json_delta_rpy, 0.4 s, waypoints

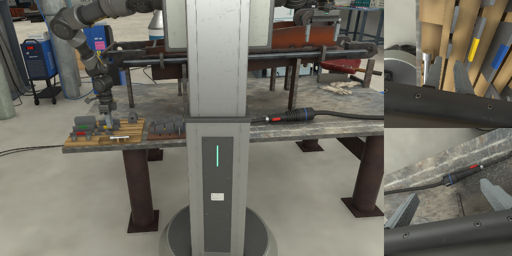R 355 -461 463, 0 0 -100, 0 100 0, 110. L 270 537 85, 0 0 -100, 100 7 0, 22. Base. Camera -1046 3 678, 90 8 -42, 8 -100 -4

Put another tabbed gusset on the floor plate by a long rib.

{"right": {"position": {"x": 0.3, "y": -0.2, "z": -0.2}}, "left": {"position": {"x": -1.5, "y": 14.3, "z": -8.6}, "rotation": {"roll": 0.2, "pitch": -0.2, "yaw": 3.3}}}
